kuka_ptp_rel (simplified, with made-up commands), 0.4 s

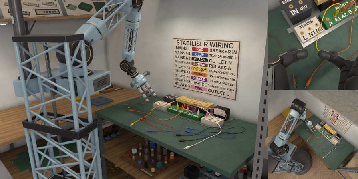R joints 17 54 23 117 80 -45 55, 675 -105 947, 23 -47 -85, -83 -55 8, 26, tips 0 -26 157, 30 125 157, 0 24 160, -30 122 159. Torso joints 706. Camera -857 -791 1505, 85 45 -29, 45 -89 -5

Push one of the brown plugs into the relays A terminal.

PTP_REL {A1 9.12, A2 3.95, A3 11.30, A4 -6.44, A5 26.43, A6 2.00, A7 -33.92}
GRIP(25.6)
SET_ring({ring_x 0.0, ring_y 1.1, ring_z -1.2})
SET_torso({t1 -0.8})
